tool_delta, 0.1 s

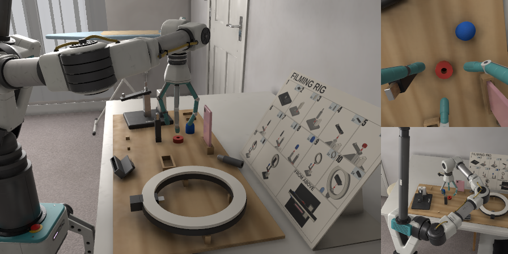R -39 406 983, 0 100 0, 85 0 -52, 70, tips 0 -42 199, 36 21 200, -35 20 199. Base. Camera 476, 0 39 92, 100 0 0

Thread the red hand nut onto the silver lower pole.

R498499529500500500481t500509500i492495500m508495500 B500500500
